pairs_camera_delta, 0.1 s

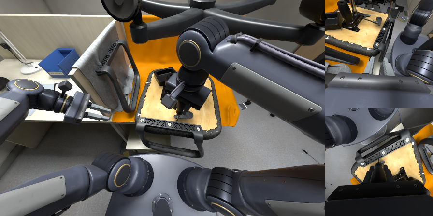R 65 3 383, -2 51 86, -83 -48 27, 27. L -232 28 448, 76 31 58, 11 81 -58, 26. Base. Head 9 54. Camera 571, 0 -58 -81

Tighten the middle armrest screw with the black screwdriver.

R: position x=-15 y=-1 z=+0 rotation rx=+1.0 ry=-10.4 rz=-17.2 grip=-27 | L: position x=+0 y=+0 z=+0 | base forward=+0 left=+0 turn_left=+0.0 | head pan=-0.1 tilt=+0.0
